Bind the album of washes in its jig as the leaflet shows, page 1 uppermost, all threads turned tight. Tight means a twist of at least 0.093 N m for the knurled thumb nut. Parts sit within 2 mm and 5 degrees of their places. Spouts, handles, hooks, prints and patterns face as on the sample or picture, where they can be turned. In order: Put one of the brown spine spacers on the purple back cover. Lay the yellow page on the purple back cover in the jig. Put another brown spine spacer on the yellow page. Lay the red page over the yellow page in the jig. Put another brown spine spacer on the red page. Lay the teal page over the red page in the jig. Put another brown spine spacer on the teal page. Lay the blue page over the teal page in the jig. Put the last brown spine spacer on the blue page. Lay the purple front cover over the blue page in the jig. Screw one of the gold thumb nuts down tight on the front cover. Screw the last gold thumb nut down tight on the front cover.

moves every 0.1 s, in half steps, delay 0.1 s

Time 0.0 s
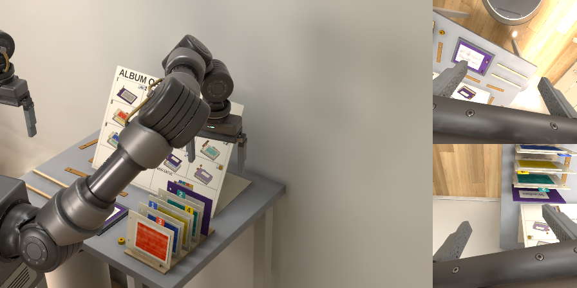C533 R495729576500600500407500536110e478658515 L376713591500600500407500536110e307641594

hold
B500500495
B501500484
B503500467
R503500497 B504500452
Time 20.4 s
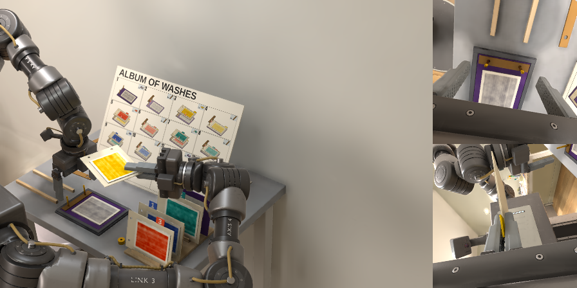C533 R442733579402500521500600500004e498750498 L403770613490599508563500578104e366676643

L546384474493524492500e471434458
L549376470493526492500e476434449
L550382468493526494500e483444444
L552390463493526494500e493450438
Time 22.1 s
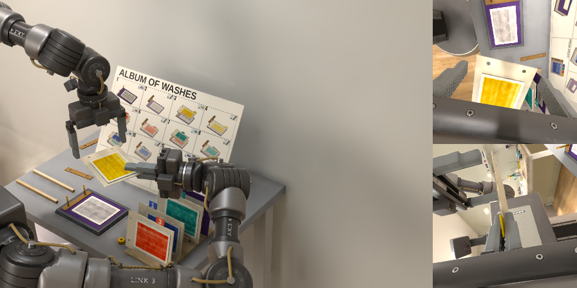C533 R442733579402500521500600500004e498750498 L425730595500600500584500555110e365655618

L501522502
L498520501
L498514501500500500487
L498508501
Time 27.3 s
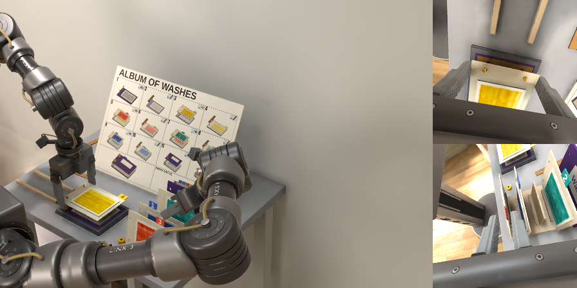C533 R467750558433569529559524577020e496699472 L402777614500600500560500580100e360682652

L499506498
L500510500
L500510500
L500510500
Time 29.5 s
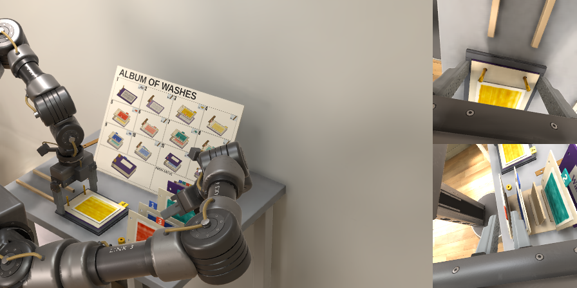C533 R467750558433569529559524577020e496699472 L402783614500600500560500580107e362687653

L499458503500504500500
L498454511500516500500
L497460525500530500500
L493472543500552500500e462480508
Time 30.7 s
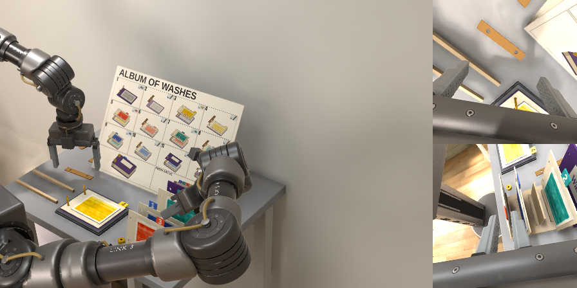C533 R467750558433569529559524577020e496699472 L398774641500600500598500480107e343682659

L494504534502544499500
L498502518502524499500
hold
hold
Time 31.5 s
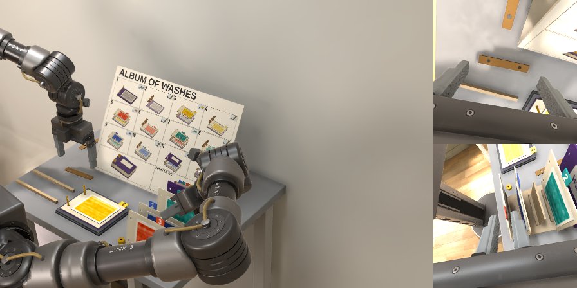C533 R466751558433569529559524577020e496699472 L397775649500600500585500448107e340682661

R485550495 L499542498
R483558494 L500542500
R484556493 L500538500
R487544494 L498526501
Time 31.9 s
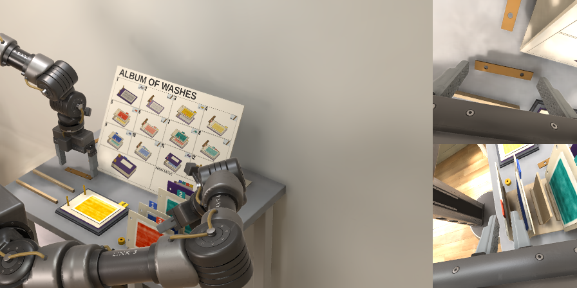C533 R464761557433569529558524577020e497704471 L397783649500600500585500448107e342687662

R492528497 L497514499
R495512498 L499504498
R497504499 L500502500
hold
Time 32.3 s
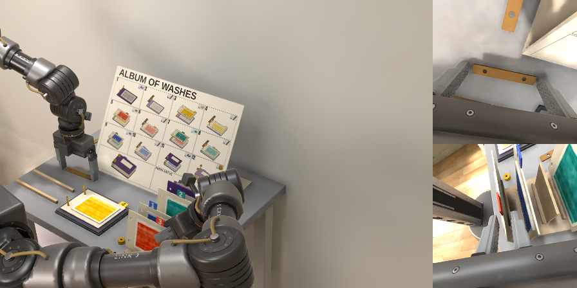C533 R462766556433569529559524577020e498707470 L396786649500600500585500448107e343689663

R500500500500500500480 L500500500500500500486
hold
R500500500
hold
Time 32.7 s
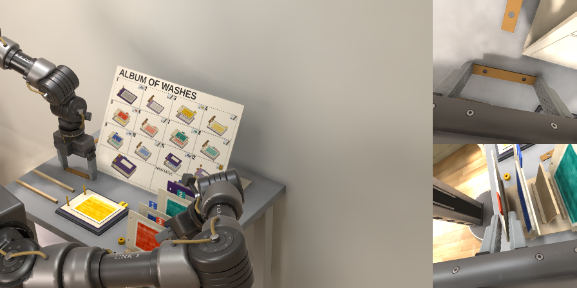C533 R462766556433569529559524577006e498707470 L397786649500600500585500448096e343689663

hold
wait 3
R501488504 L500492500
R505474507 L500480500
R508448510 L499462498
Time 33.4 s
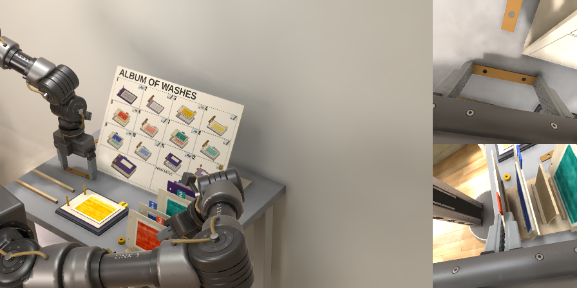C533 R462764556433569528558525577004e498707470 L397785649500600500585500448096e343689663

R510426515 L499448496500494500500e490464485
R514402520 L501444487500482500500e493460481
R513392523498500501500 L503448473500468500500
R508398525494502507500 L507464457500448500500
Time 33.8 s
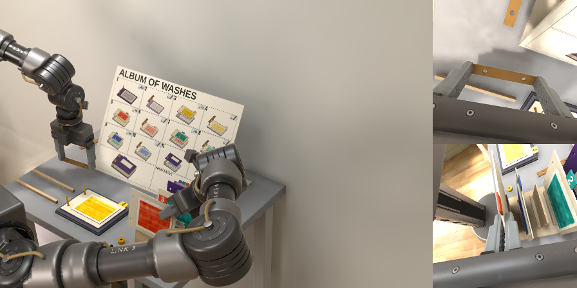C533 R465749559433569529558524577004e497700472 L397775647500600500589500455096e341683661

R496414527487504516500 L508480443498432501500
R481442529476508526500 L510494436498420501500
R467466530465512537500 L510500432500414500500e533496485
R452488531456514547500 L509502430500412500500e536494482
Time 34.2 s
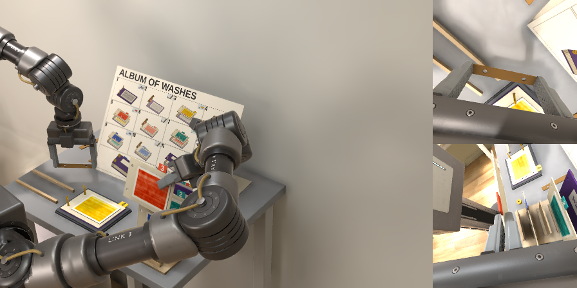C533 R463733565426563523557541571004e495693480 L398771636500600500600500500096e344680658

R446498532450516554500 L509502428500412500500e538494481
R444502532449518556500 L507502431498416501500e538498481
R445504534449518556500 L508504437498420501500
R445502536449518556500 L508506448498432501500
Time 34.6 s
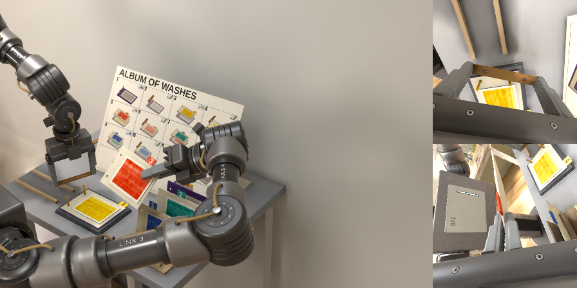C533 R452733571409540515542579545004e499706490 L400772622500600500583500556096e351679654

R448502537451518556500 L506508459500448500500
R454502535455516550500 L503508475500468500500
R462502530461514543500e490616508 L499508487500484500500
R472500522472510532500
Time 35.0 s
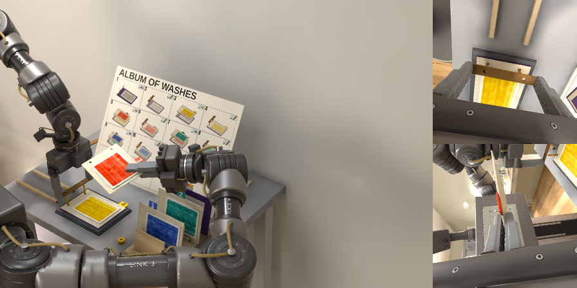C533 R443733578402511517513598512004e501733496 L401773615500600500561500579096e357680652

R482500514482508520500
R490500506491504510500 L500500500
hold
hold
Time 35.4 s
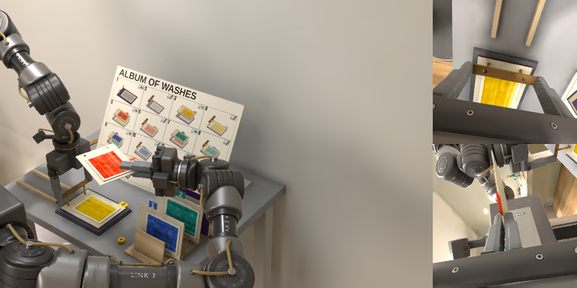C533 R439733581402500521500600500004e499745496 L401774615500600500560500580096e358680652

hold
L502500499
L503502497
L505504496
L504508499
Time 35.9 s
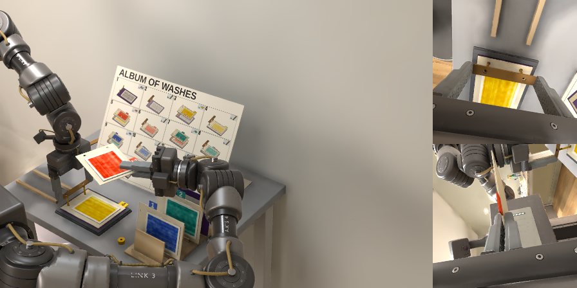C533 R439733581402500521500600500004e499746496 L401774614500600500560500580096e358680652

L500510500
L498512501
L500510500
L500510500
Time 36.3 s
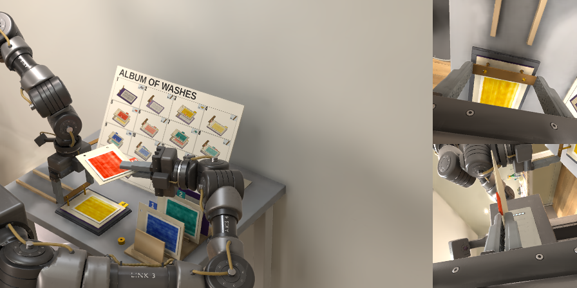C533 R439733581402500521500600500004e499746496 L401776614500600500560500580096e359682652

L500510500
L500512500
L500512500
L500512500
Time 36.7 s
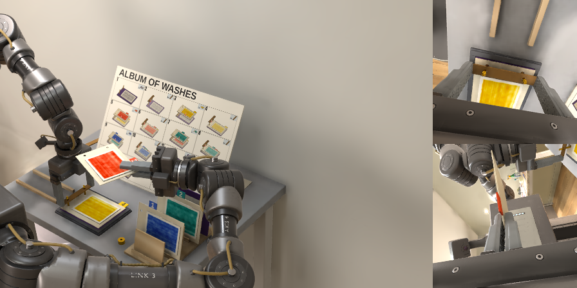C533 R439733581402500521500600500004e499746496 L402779614500600500560500580096e360683652

L500510500
L499510498
L497510499
L498512501
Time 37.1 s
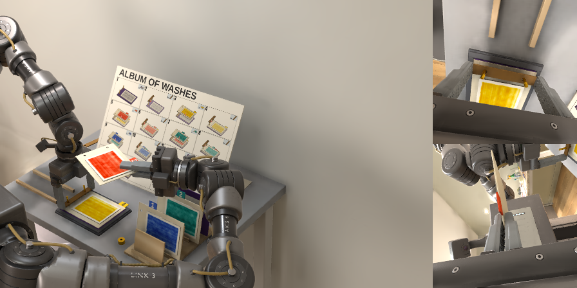C533 R439733581402500521500600500004e499746496 L402781614500600500560500580096e361685653

L500510500
hold
hold
L500500500
L500500500500500500508
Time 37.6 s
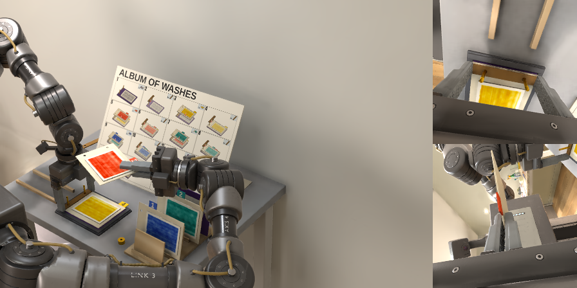C533 R439733581402500521500600500004e499746496 L401782614500600500560500580096e362686653

hold
hold
hold
L500498500
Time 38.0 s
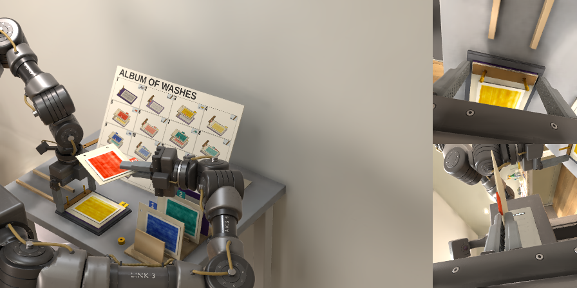C533 R439733581402500521500600500004e499746496 L401782614500600500560500580104e362686653

L500492500
L500482500e492482495
L500470500e486472492
L504454499500502500500
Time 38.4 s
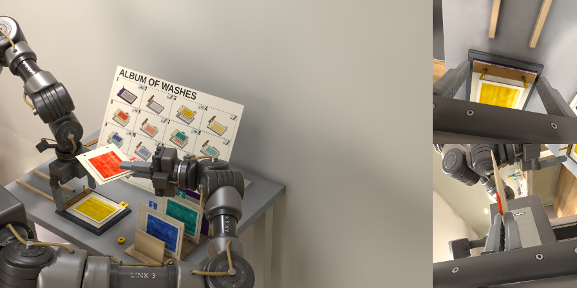C533 R439733581402500521500600500004e499746496 L402780614500600500560500580104e361685653

L512434493500508500500
L521414488500514500506
L530396484500520500500
L535384480500524500500e486428447
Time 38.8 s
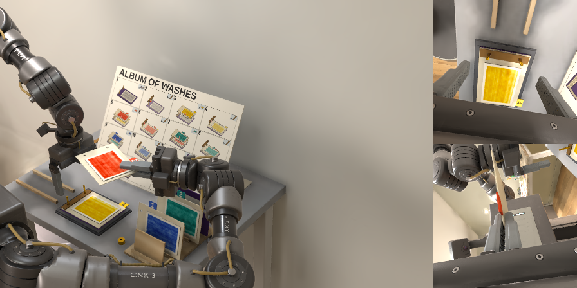C533 R439733581402500521500600500004e499746496 L404766613500600500565500576104e358677649

L539378478500526500500e489426438
L542378475500526500500e495430431
L543390468500526500500e504442428
L545406461500522500500e515450423
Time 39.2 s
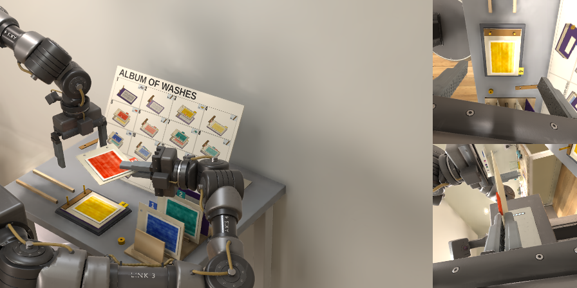C533 R439733581402500521500600500004e499746496 L412742608500600500578500563110e356663638

L544432453500516500500
L541458452500510500500
L532482460
L520494473
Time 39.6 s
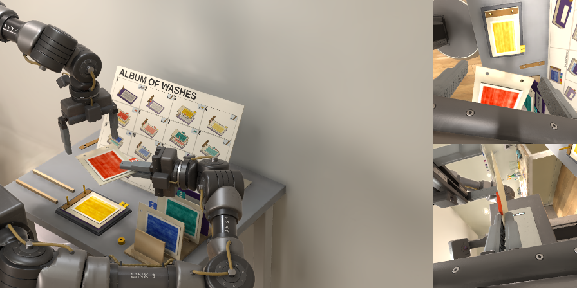C533 R439733581402500521500600500004e499746496 L421729599500600500584500554110e360655624

hold
L501500497
hold
hold
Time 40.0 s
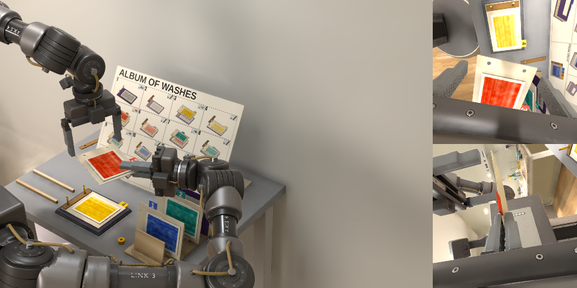C533 R439733581402500521500600500004e499746496 L422729596500600500584500554110e363655620

L500506500
L501512502
L501520502
L501522504
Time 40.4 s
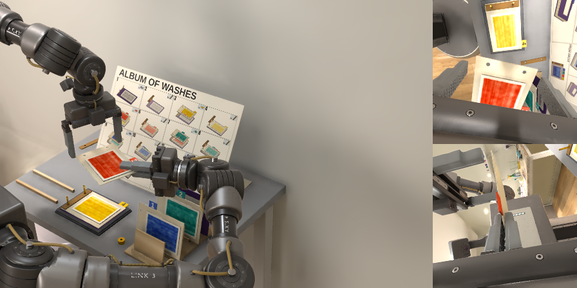C533 R439733581402500521500600500004e499746496 L422731597500600500584500554110e363655621

L501520502
L501514502500500500487
L500508500
hold
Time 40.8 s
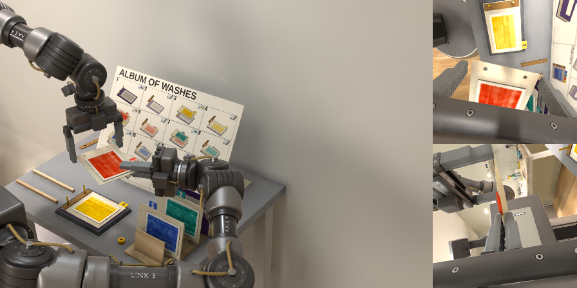C533 R439733581402500521500600500004e499746496 L423734597500600500584500554105e364657623

hold
R500498500500500500516
hold
hold
hold
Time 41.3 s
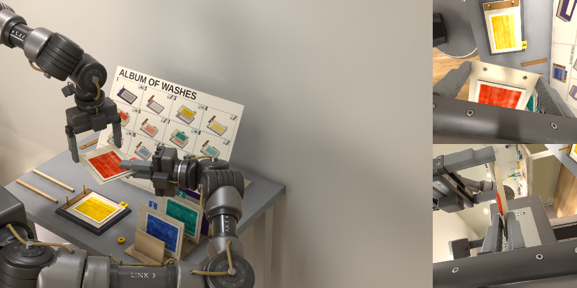C533 R439733581402500521501600500017e499745496 L423734597500600500584500554100e364658623

R502500499 L498500501
R512500498 L493500509
R528500494 L486502518
R554502490501500497500 L474514534500496500500
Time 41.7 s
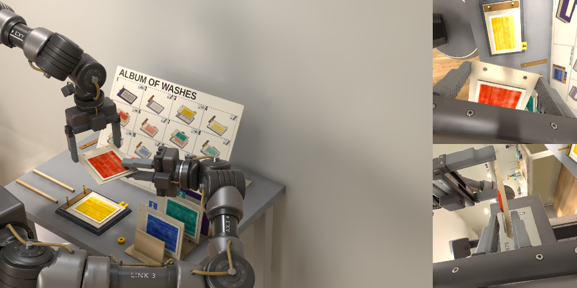C533 R441733580402500521500600500020e499745496 L422735598500600500584500554100e364658624

R574506486506498493500 L465530542500492500500
R583512487517494483500 L455554545500486500500e469524559
R580518490529490469500 L450574543500480500500
R571524494541486456500 L448594537500474500500
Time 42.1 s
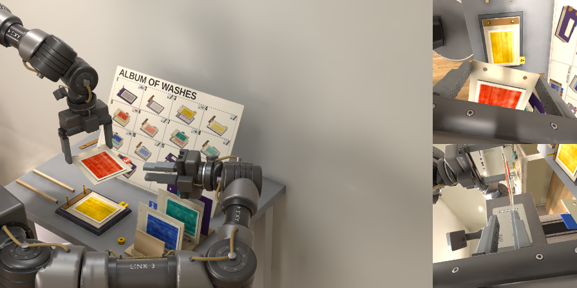C533 R455735578402506519508599508020e501735494 L415742606500600500580500560100e359660632

R561530498548484447500 L450604530500470500500
R558534501554482440500 L454606524500472500500
R558536501555482438500 L460598520500476500500e501556547
R559536503557482437500 L469580514500482500500e505546535
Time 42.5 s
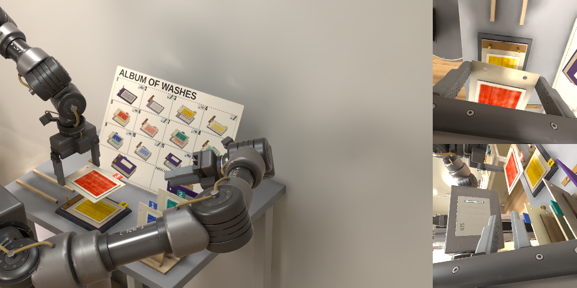C533 R468741578408535515538583542020e498706499 L405763612500600500567500574100e357672646

R557534504554482440500 L480560510500488500500e507536523
R553530505549482444500 L491538505500494500500
R547526505544486453500e485464489 L496522501
R534518506533490464500e495486487 L500508500
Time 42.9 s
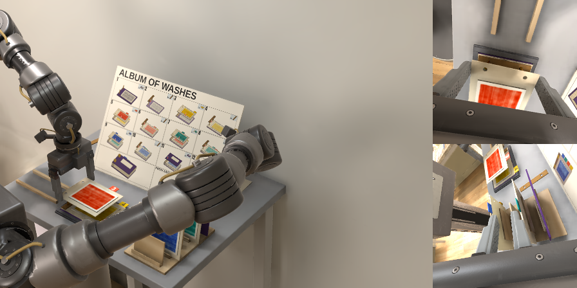C533 R479747578425562523557543571020e493689500 L402774614500600500561500579100e359680651

R523512504521494477500
R510506503510496487500 L500500500
R503502501
hold
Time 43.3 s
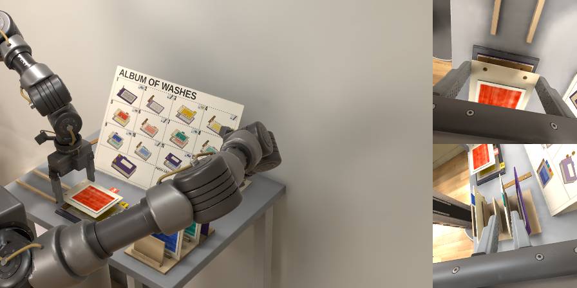C533 R483750579433569529558524578020e492687497 L402775614500600500561500579100e359681651

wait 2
L502500499500498500500
L504502499500496500500
L503504497
L501508497
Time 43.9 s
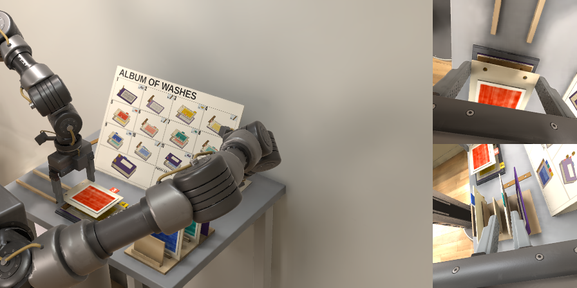C533 R483750579433569529558524578020e492687497 L402775614500600500560500580100e359681651

L500510500
L500512500
L500512500
L499512498
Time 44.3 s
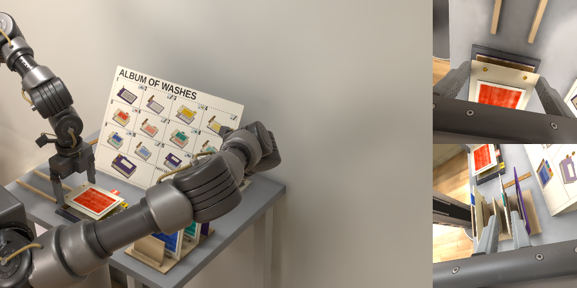C533 R483750579433569529558524578020e492687498 L402777614500600500560500580100e360682651

L500512500
L500510500
L500510500
L500512500
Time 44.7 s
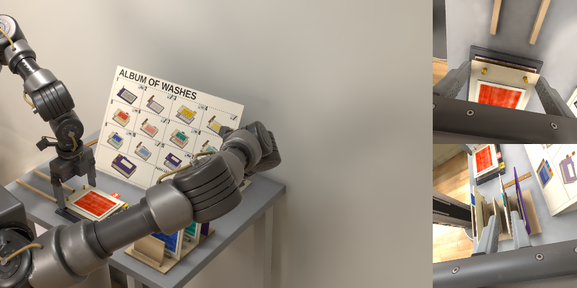C533 R483750579433569529558524578020e492687498 L402779614500600500560500580100e362684652

L498512501
L498512501
L500508500
hold
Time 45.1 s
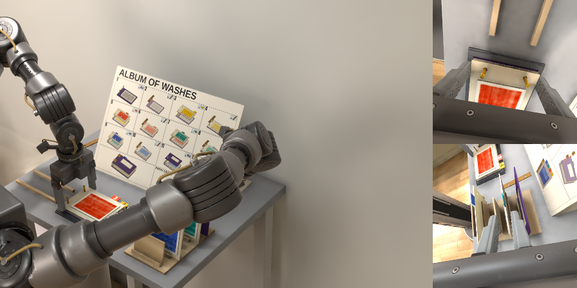C533 R483750579433569529558524578020e492687497 L402781614500600500560500580100e362686652

hold
hold
L500500500500500500507
hold
hold
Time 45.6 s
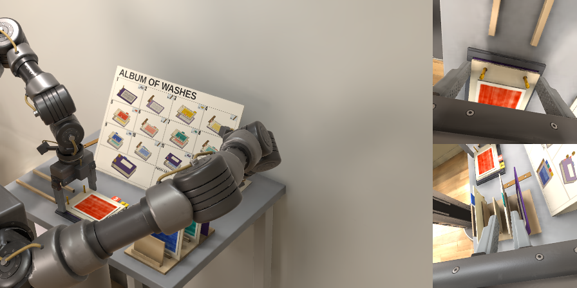C533 R483750579433569529558524578020e492687497 L402782614500600500560500580102e362686653

hold
L500496500
L500490500
L498476501
L495462504
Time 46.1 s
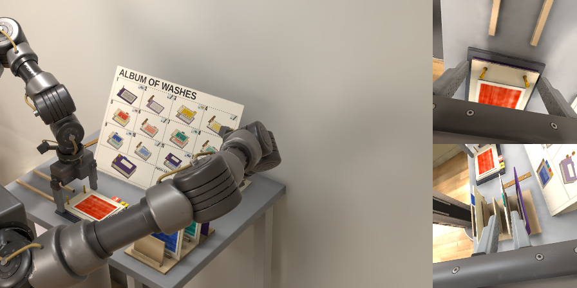C533 R483750579433569529558524578020e492687497 L402781614500600500560500580107e362686652

L489458517499500496500
L480462538495498493500e432480524
L467474564492498490500e401496545
L455488588489498487500e373518560
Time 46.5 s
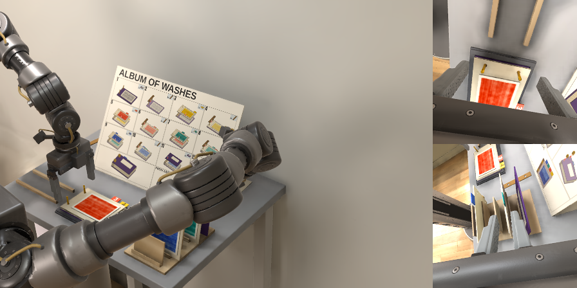C533 R483750579433569529558524578020e492687497 L401774617502600499560500580107e354681654

L450498603487498484500e356540565
L454502608486496482500e354548555
L474504609488496481500e376550540
L502504604488496481500e416546526
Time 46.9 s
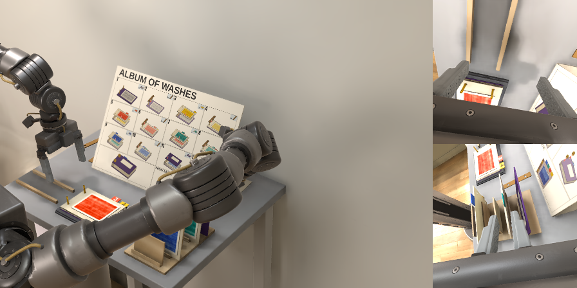C533 R483750579433569529558524578020e492687497 L392772636513599490558500581107e328687666

L534504605488498481500e458542518
L563504602486498482500e497534514
L574506598488498481500e523526508
L574502587489496483500e534522506
